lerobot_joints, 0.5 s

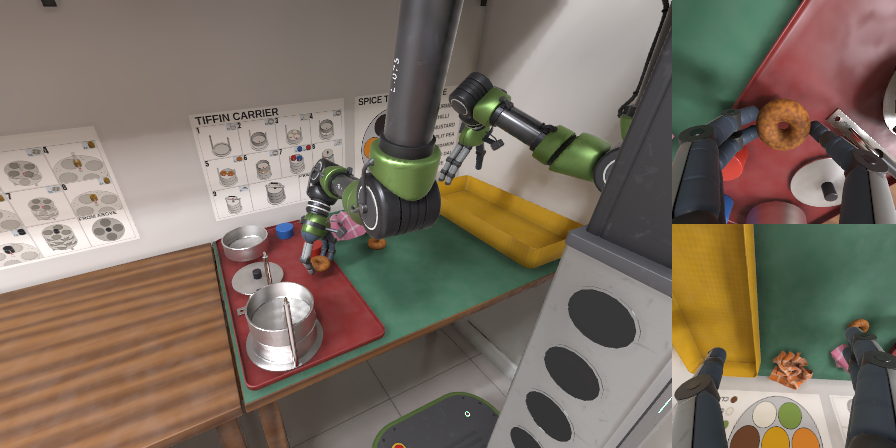R joints -17 -11 123 -44 -104 -93, 417 -202 234, 18 0 -98, -17 99 -3, 126, tips 0 -75 146, 12 74 147, -12 74 147. L joints -4 2 81 -32 -107 -55, 428 252 54, 0 0 -100, -56 83 0, 52, tips 0 35 145, 12 -35 147, -12 -34 146. Torso joints 768. Base. Camera -228 466 570, 80 -33 -50, -40 -92 -4
{"right_j1.pos": -17.3, "right_j2.pos": -10.8, "right_j3.pos": 123.5, "right_j4.pos": -44.4, "right_j5.pos": -104.1, "right_j6.pos": -93.5, "right_grip.pos": 100, "right_thumb_x.pos": 0.0, "right_thumb_y.pos": -74.9, "right_thumb_z.pos": 145.6, "right_index_x.pos": 11.5, "right_index_y.pos": 73.6, "right_index_z.pos": 146.7, "right_middle_x.pos": -11.5, "right_middle_y.pos": 73.7, "right_middle_z.pos": 146.7, "left_j1.pos": -4.0, "left_j2.pos": 1.9, "left_j3.pos": 81.2, "left_j4.pos": -31.9, "left_j5.pos": -107.3, "left_j6.pos": -54.9, "left_grip.pos": 42, "left_thumb_x.pos": 0.0, "left_thumb_y.pos": 34.9, "left_thumb_z.pos": 145.3, "left_index_x.pos": 11.5, "left_index_y.pos": -35.0, "left_index_z.pos": 146.7, "left_middle_x.pos": -11.5, "left_middle_y.pos": -34.1, "left_middle_z.pos": 146.1, "t1.pos": 767.8, "forward.pos": 0.0, "left.pos": 0.0, "turn_left.pos": 0.0}

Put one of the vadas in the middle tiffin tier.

{"right_j1.pos": -17.3, "right_j2.pos": -10.7, "right_j3.pos": 123.4, "right_j4.pos": -44.4, "right_j5.pos": -104.1, "right_j6.pos": -93.5, "right_grip.pos": 100, "right_thumb_x.pos": 0.0, "right_thumb_y.pos": -74.8, "right_thumb_z.pos": 145.6, "right_index_x.pos": 11.5, "right_index_y.pos": 73.6, "right_index_z.pos": 146.8, "right_middle_x.pos": -11.5, "right_middle_y.pos": 73.6, "right_middle_z.pos": 146.8, "left_j1.pos": -2.8, "left_j2.pos": -10.2, "left_j3.pos": 102.4, "left_j4.pos": -36.1, "left_j5.pos": -110.5, "left_j6.pos": -67.2, "left_grip.pos": 30, "left_thumb_x.pos": 0.0, "left_thumb_y.pos": 30.9, "left_thumb_z.pos": 144.7, "left_index_x.pos": 11.5, "left_index_y.pos": -31.2, "left_index_z.pos": 146.4, "left_middle_x.pos": -11.5, "left_middle_y.pos": -31.1, "left_middle_z.pos": 145.7, "t1.pos": 767.8, "forward.pos": 0.0, "left.pos": 0.0, "turn_left.pos": 0.0}
